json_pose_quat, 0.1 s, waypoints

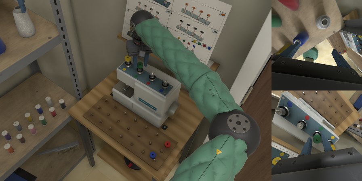R 918 -459 973, 0 0 -100, -16 99 0, 33. L 902 -10 1260, 0 0 -100, 0 -100 0, 110. Camera 178 -373 1715, 63 -6 -78, -7 -100 2
{"right": {"position": [0.918, -0.459, 0.973], "rotation": [0.001, -0.080, 0.997, -0.001], "gripper": 0.033}, "left": {"position": [0.902, -0.010, 1.260], "rotation": [0.001, -1.000, 0.000, 0.000], "gripper": 0.110}}

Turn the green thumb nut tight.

{"right": {"position": [0.919, -0.458, 0.973], "rotation": [-0.001, -0.104, 0.995, 0.001]}, "left": {"position": [0.902, -0.009, 1.260], "rotation": [0.000, -1.000, 0.000, 0.000]}}
